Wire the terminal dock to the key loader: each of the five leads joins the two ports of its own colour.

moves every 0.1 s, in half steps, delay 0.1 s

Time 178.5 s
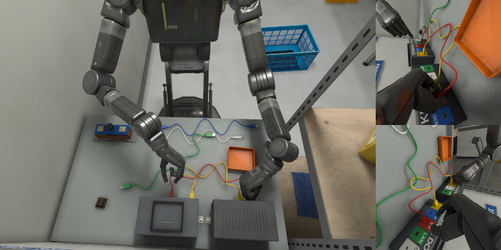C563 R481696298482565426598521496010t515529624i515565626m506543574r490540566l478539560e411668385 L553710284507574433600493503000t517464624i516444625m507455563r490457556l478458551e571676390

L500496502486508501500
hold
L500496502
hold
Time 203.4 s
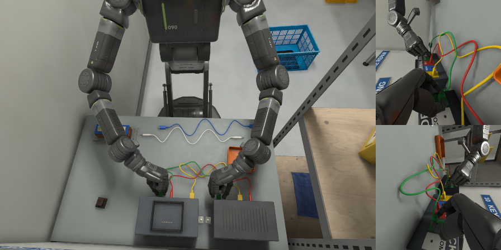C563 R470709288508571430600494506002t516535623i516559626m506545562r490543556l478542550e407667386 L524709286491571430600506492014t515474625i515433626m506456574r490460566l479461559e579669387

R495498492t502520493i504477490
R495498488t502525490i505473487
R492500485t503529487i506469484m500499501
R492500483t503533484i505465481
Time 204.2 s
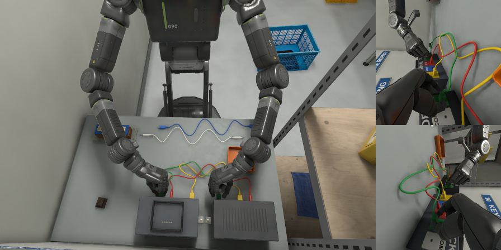C563 R470709288509571430600494507001t518537623i516561626m506545563r490544555l478542550e409667385 L524708287491571430600506492014t515474625i515433626m506456574r490460566l479461559e579668387

hold
hold
hold
R494498484t502533481i508456474
R495498488t502532483i508457476
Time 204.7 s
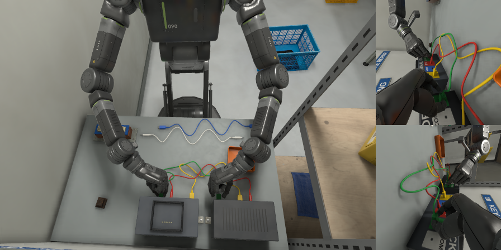C563 R470709287509571431600494507000t519539622i516562626m506545563r490544555l478542550e409667385 L524708287491571430600506492014t515474625i515433626m506456574r490460566l479461559e579668387

R493498487t501530484i507459477
R492498483498502498500t501530485i507460479
R490498481t501529485
R490498479i507461480
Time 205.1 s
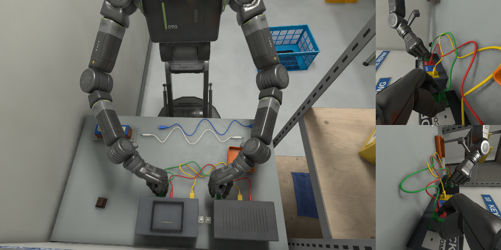C563 R470709287510571431600494507000t519539622i516562626m506545563r490544555l478542550e409667385 L524709286491571430600506492014t515474625i515433626m506456574r490460566l479461559e579668387

R492498477t501528486
R491498475
hold
R490498477
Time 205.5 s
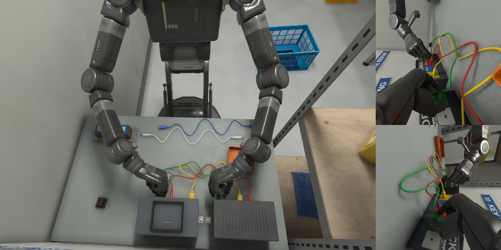C563 R470709287510572431600494508000t519539622i516562626m506545563r490544555l478542550e409667385 L524708287491571430600506492014t515474625i515433626m506456574r490460566l479461559e579668387

hold
hold
R492498485
R495498492
R496498498498500500500
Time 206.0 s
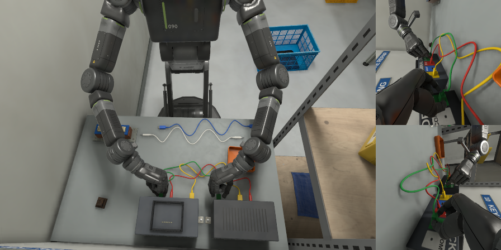C563 R470709288510571430600494507000t519539622i516562626m506545563r490544555l478542550e408667385 L524709286491571430600506492014t515474625i515433626m506456574r490460566l479461559e579668387

R496496502498498500500t501527487i507462481
R494496503498496500500
R494496501498496500500
hold
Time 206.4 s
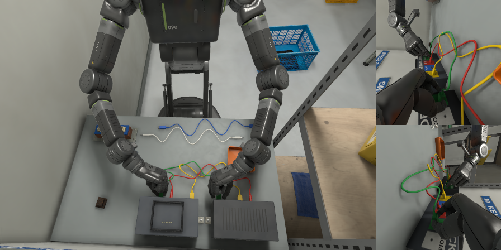C563 R470709288511571430599494510000t518538623i515562626m506545563r490544555l478542550e408667386 L524709286491571430600506492014t515474625i515433626m506456574r490460566l479461559e579668387

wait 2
Rt503529486
hold
R496498500
R496498504
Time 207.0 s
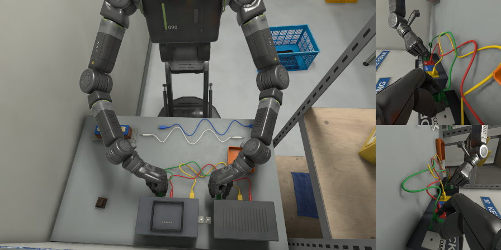C563 R470709288512571430599494511001t517538623i515562626m506545563r490544555l478542550e408667386 L524709286491571430600506492014t515474625i515433626m506456574r490460566l479461559e579668387

hold
R496498504
R496498504
hold
hold
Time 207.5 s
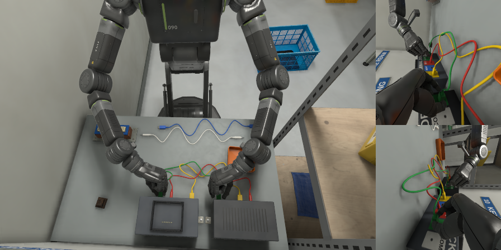C563 R470709288512571430599494510001t516537623i515561626m506545563r490544555l478542550e407668387 L524709286491571430600506492014t515474625i515433626m506456574r490460566l479461559e580669387

Rt505532483i508462480
R498498502
R500498500
hold
R498498498t504530485i507465482
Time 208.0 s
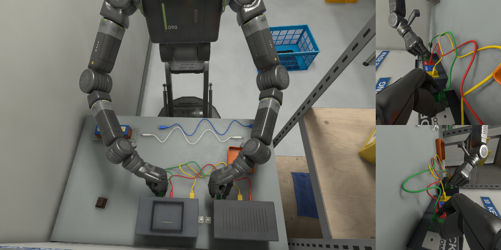C563 R470709288511571430599494510001t517537623i515561626m506545563r490544555l478542550e407668386 L524709286491571430600506492014t515474625i515433626m506456574r490460566l479461559e580669387

Rt503522490i505472488m500501499
R498498498t503521491i505473489
R498498498t503525489i505470487
Rt504528486i506466484m500500501
Rt504531484i507463481
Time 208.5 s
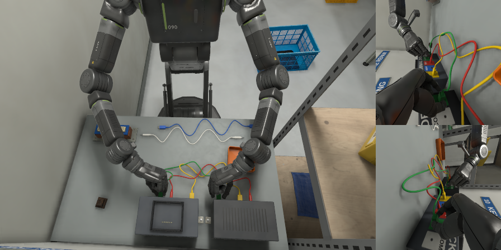C563 R470709288512571430599494511001t517537623i516561626m506546562r490544555l478542550e408667386 L524709286491571430600506492014t515474625i515433626m506456574r490460566l479461559e579668387

Rt505533483i508462480
R498498496
R497498494
R495498492
R495498490
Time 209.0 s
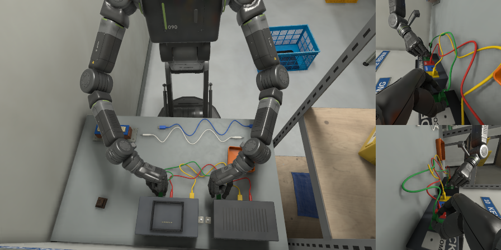C563 R470709288512571430599494511001t518538623i515561626m507546563r490544555l478542550e408667386 L524709286491571430600506492014t515474625i515433626m506456574r490460566l479461559e579668387

R495498486
R492498485
R492498483
R492500481
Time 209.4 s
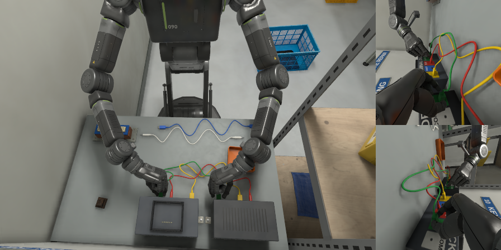C563 R470709288512571431599494511000t519538623i515562626m507546563r490544555l478542550e409667385 L524709286491571430600506492014t515474625i515433626m506456574r490460566l479461559e579668387

R492500479t501530484i508461478
R490500477
hold
hold
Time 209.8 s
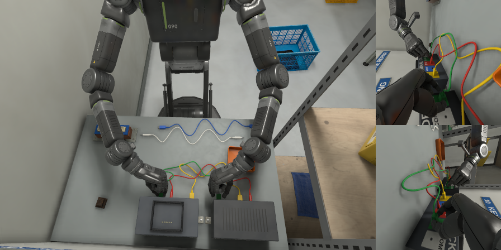C563 R470709287512571431599494512000t520539622i516563626m506546563r490544555l478542550e410667385 L524708287491571430600506492014t515474625i515433626m506456574r490460566l479461559e579668387

hold
hold
R490498479t501533482i508455474
R490498477t501533481i509455473
Ri509454473
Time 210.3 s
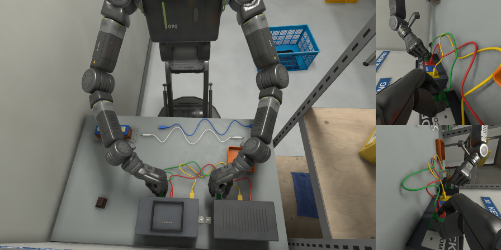C563 R469709287512571431599494512000t520540622i516563626m506546563r490544555l478542550e410667385 L524708287491571430600506492014t515474625i515433626m506456574r490460566l479461559e579668387

R489500475t501532481
hold
R491498475
hold
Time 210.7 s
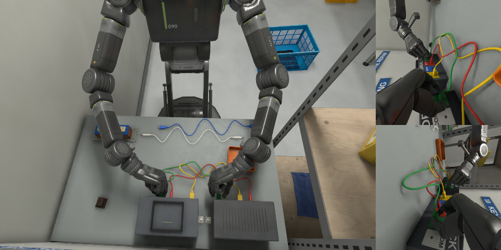C563 R469709287513571431599494512000t520543621i516565626m506546563r490544555l478542550e410667384 L524708287491571430600506492014t515474625i515433626m506456574r490460566l479461559e579668387

hold
hold
R495498486t500529483i509452473
R497498494t500528485i509453475
R498498500
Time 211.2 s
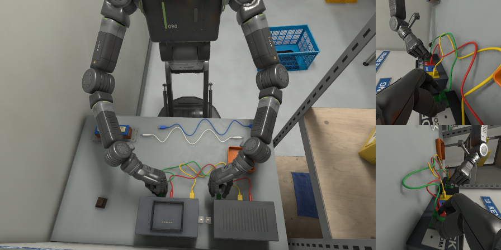C563 R469709287512571431599494512000t520543621i516566626m506546563r490544555l478542550e410667385 L524709286491571430600506492014t515474625i515433626m506456574r490460566l479461559e579668387

R498498504t500527485i508455476
R498498504
R498498502t501527485i508456478
hold
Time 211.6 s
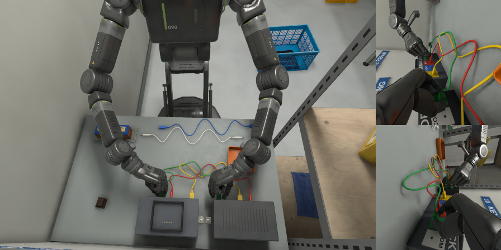C563 R469709287512571430599494511000t519542621i515565626m506546563r490544555l478542550e408667386 L524709286491571430600506492014t515474625i515433626m506456574r490460566l479461559e579668387

hold
hold
R500498502t501514494i504476492
R504498502t501500500i500499500
R504498502t500499500i499501500
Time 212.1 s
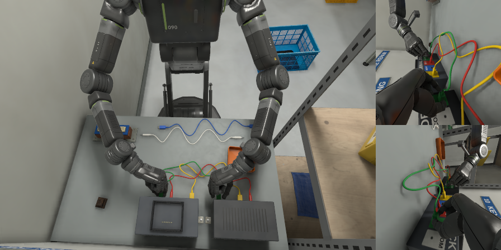C563 R469709287512571430599494510000t519540622i517565627m506546563r490544555l478542550e408668386 L524709286491571430600506492014t515474625i515433626m506456574r490460566l479461559e579669387

R506498501i498502499
R506498501t499499499i499502499
R506498503i500503499
R505500510496506504500t498493501m500498503r500498504l501498502e488494501
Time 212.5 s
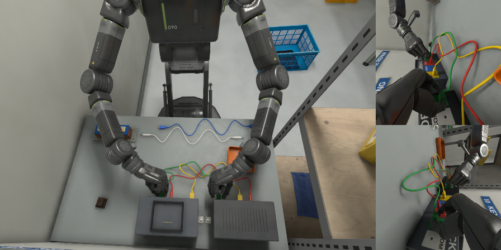C563 R470709287511571430599494510004t519538622i515567626m506546563r490544555l478542550e408668386 L524709286491571430600506492014t515474625i515433626m506456574r490460566l479461559e579669387

R506500517493512507500t496490502i500500499m500499506l501498505
R504500524491516509500t496489502i500498500r500498507
R505500526491516509500t498494502m500500506r500500504l500499506
R502500524491516509500t499498501i500498500m500501504r500500504
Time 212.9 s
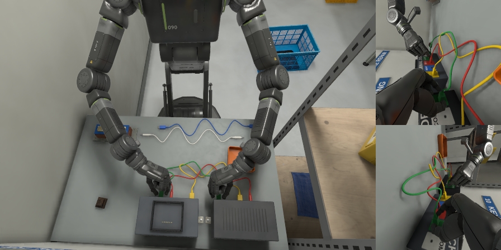C563 R470710290503568427600499503014t515527624i515568626m507544568r490541561l479540555e403667388 L524709286491571430600506492014t515474625i515433626m506456574r490460566l479461559e579668387

R502500520491514507500m500500502l500500504
Rt500501500m500500502r500500502
Rr500500502
Rm500500502r500499501
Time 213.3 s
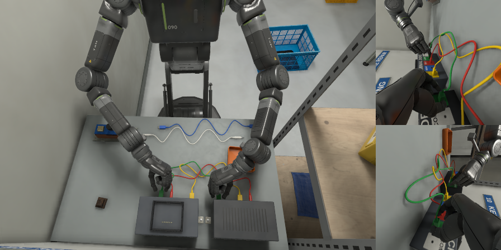C563 R470710293494564424600503495014t515527625i515567625m507544572r490541564l478539559e402669390 L524709286491571430600506492014t515474625i515433626m506456574r490460566l479461559e579668387

Rr500499501
Rm500500502
R502496504t500506500i500495500
R506494503r500500501
R509494505i500495500
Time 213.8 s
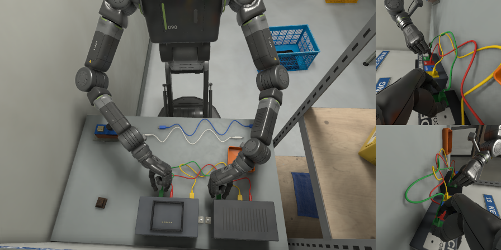C563 R471710293494564424600503495008t515531625i515563626m507544574r490540566l478539560e402669390 L524709286491571430600506492014t515474625i515433626m506456574r490460566l479461559e579668387

Rt500505500i501495500
Rt500505500i501495500
Rt500505500i501495500
Rt500500499i500495500
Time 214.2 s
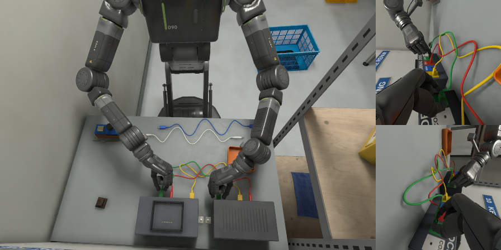C563 R471709293494564424600503495001t515535625i516558626m507544574r490540566l478539560e403669390 L524709286491571430600506492014t515474625i515433626m506456574r490460566l479461559e579668387

Ri500494500
Rt500506498i500495498
Rt501515496i502489495m500499498r500500498l501500498
R498498500t502522493i504483491m500500497r500500497
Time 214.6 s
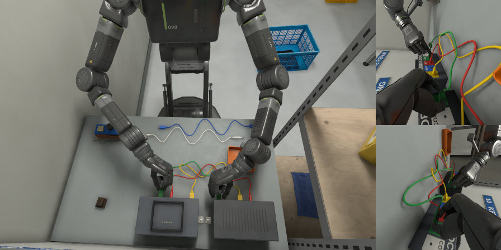C563 R472709293494564424600503495000t516537624i516555625m507544574r490540566l478539559e403669390 L524709286491571430600506492014t515474625i515433626m506456574r490460566l479461559e579668387

Rt502522492i504481491l501500497
Rt500516494i501484493m500500497r500500497
Rt500518493i499482492m500500497r500500497l501500498
Rt502519492m500500497l500500498
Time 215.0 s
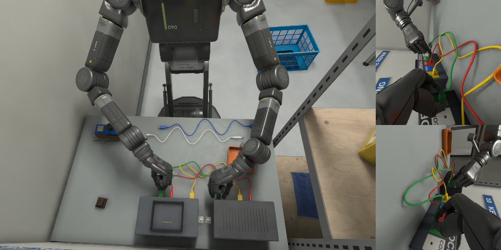C563 R471710293494564424600503495000t516540624i516555625m507544570r490540562l479540556e403669390 L524709286491571430600506492014t515474625i515433626m506456574r490460566l479461559e579668387

Rt502523490i504478489m500500497r500500497l500500498
Rt503526488i505475487m500500497l500500498
R498498500t503527487i505474486m500500497r499500497l500501498
Rm500500497l500501498
Rm500500497r500501498l500501498
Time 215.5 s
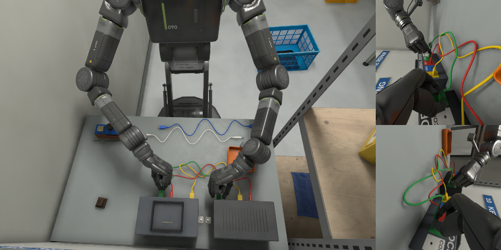C563 R471710293494564424600503495000t516540624i517555625m507544566r490540559l479540553e402669390 L524709286491571430600506492014t515474625i515433626m506456574r490460566l479461559e579668387

R498498498
R498498496
R495498492i505473486m500501499r499501499l500501499
R495498490
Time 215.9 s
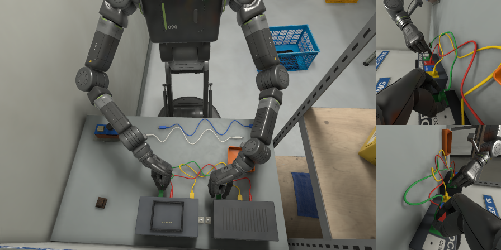C563 R471710293495565424600503495000t516540623i517555625m507544563r490541557l478541552e403669390 L524709286491571430600506492014t515474625i515433626m506456574r490460566l479461559e579668387

hold
Rr500501499
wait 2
R495498492
R495498494
hold
R495496494
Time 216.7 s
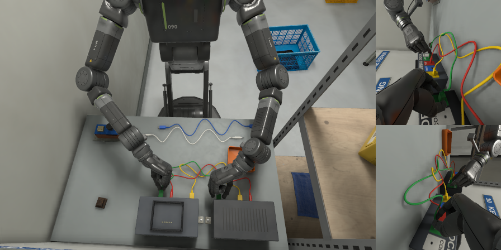C563 R471710293495565424600503496000t516540623i517555625m507545563r490542556l478542551e403669390 L524709286491571430600506492014t515474625i515433626m506456574r490460566l479461559e579668387

R493496491
R493496487
R490496485
R490496483
R490496481
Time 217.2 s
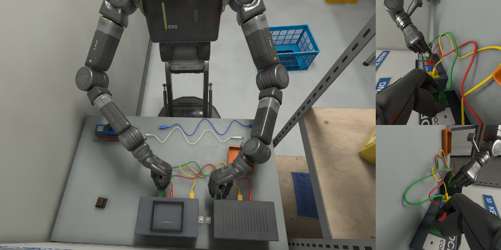C563 R471710293495565424600503496000t516541623i517555625m507545563r490542556l478542551e403668390 L524709286491571430600506492014t515474625i515433626m506456574r490460566l479461559e579668387

hold
R490498481
hold
hold
R492496481
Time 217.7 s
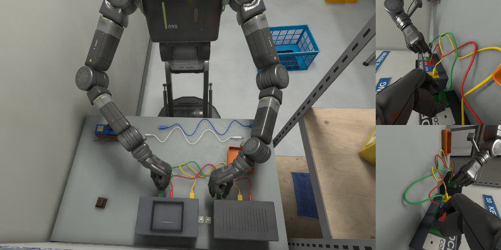C563 R471710293495565424600503496000t516541623i517555625m507545563r490542556l478542551e403668389 L524709286491571430600506492014t515474625i515433626m506456574r490460566l479461559e579668387

hold
R490494479
hold
hold
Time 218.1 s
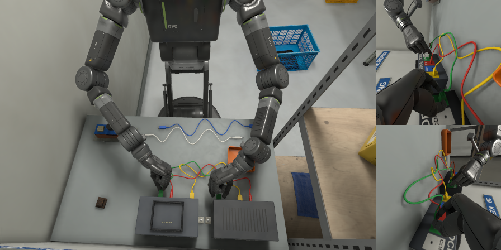C563 R471709293495565424600503496000t517541623i517555625m507545563r490542556l478542551e403668389 L524709286491571430600506492014t515474625i515433626m506456574r490460566l479461559e579668387

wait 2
R490498479
R488498477
R487498475
R490498479
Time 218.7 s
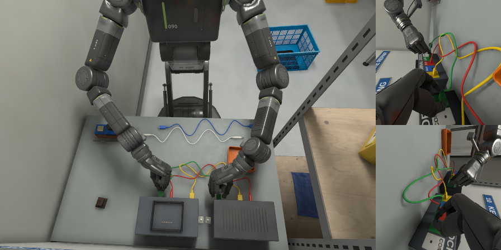C563 R471709292495565424600503496000t516541623i517555625m507545563r490542556l478542551e403668389 L524709286491571430600506492014t515474625i515433626m506456574r490460566l479461559e579668387

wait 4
R490500479
hold
hold
hold
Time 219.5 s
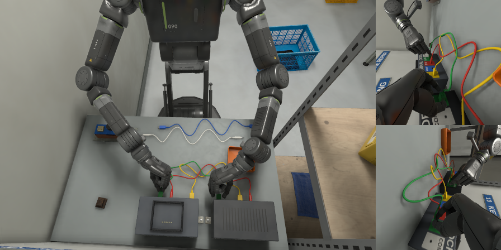C563 R471709292496565424600503496000t516541623i517555625m507545563r490542556l478542551e403668389 L524708287491571430600506492014t515474625i515433626m506456574r490460566l479461559e579668387

R492500485
R495500490
R496500496
R498500500
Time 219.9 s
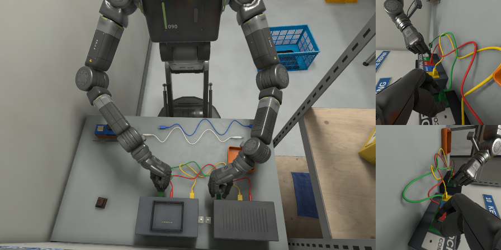C563 R471709292495565424600503496000t516541623i517555625m507545563r490542556l478542551e403668389 L524709286491571430600506492014t515474625i515433626m506456574r490460566l479461559e579668387

hold
hold
hold
R500500500t503523490i505476488m500500501r500501500
R500500502t501510496i502488495m500501503r500499504l501499503
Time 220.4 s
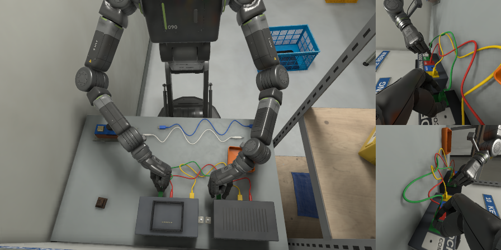C563 R471709292495564424600503496000t516541623i516555625m507545563r490542556l478542551e403668389 L524709286491571430600506492014t515474625i515433626m506456574r490460566l479461559e579668387

Rt500494500i500504499m500497507r500498508l501498507
R500500504t500489501i499509500m499499506r500499506l500498505
Rt500488501i499510500m499499508r500499503
R503496506t500490501r500500502l500500502
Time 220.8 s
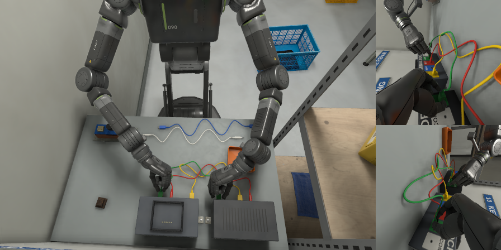C563 R471710292494564424600503495006t515532624i516562625m506544570r490541563l478540557e403669390 L524709286491571430600506492014t515474625i515433626m506456574r490460566l479461559e579668387

Rt499497500i499503500m500499503r500500502
Rm500500501r500500502
Rt500501500i500499500r500500502l500500501
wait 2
R500478518t500499500i499502500l501499501 L500476518t500499500
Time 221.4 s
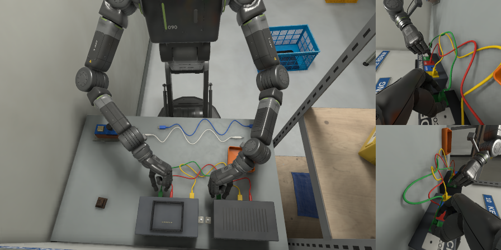C563 R471709293494564424600503495010t515529624i515564625m506544574r490541566l478540559e403669390 L524709286491571430600506492014t515474625i515433626m506456574r490460566l479461559e579668387

R502460538500502500500 L502458538
R499454566500506500500i500502500 L507450568500492500500e575492541
R499468585500514500500 L511462587500484500500
R492484583500526498500 L515478589500472500500
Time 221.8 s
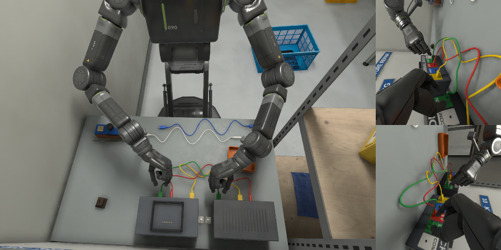C563 R471703301493565424600503493012t515528624i515566625m506544574r490541566l479539560e397671396 L525702294493571430600505496013t515473625i515433626m506456574r490460566l479461559e592667394

R489496569502536496500 L516490573502464502500
R483506554502540496500 L516496559502460504500
R483510548502542496500 L515496551502458504500
R483512546502542496500 L519498548502456502500
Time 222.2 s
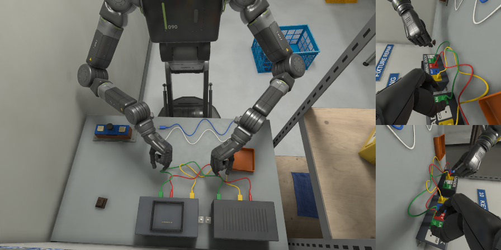C563 R468703314478565428596501471012t515528624i516566625m506544574r490541566l479539560e399681406 L529701308508572431598506518013t515473625i515433626m506456574r490460566l479461559e598672404

R481510548501542494500 L519496548502456500500
R481510548502542496500 L521498550502454500500
R483510546502542496500 L519496548500456500500
R483510546502542496500 L519500548500456500500
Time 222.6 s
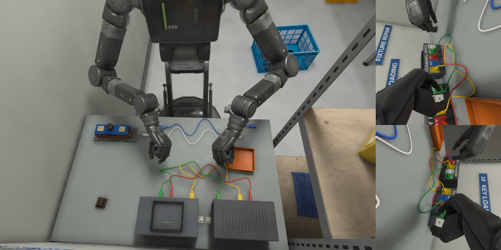C563 R464705323461568437584498446012t515528624i516566625m506544574r490541566l479539560e405690414 L534701317527573437589507546013t515473625i515433626m506456574r490460566l479461559e596680412

R483510546500542496500 L521500546502456500500
R483510546500542496500 L521506548502456500500
R483510546502542496500 L519510548502456500500
R480510544502542496500 L519516548502456500500
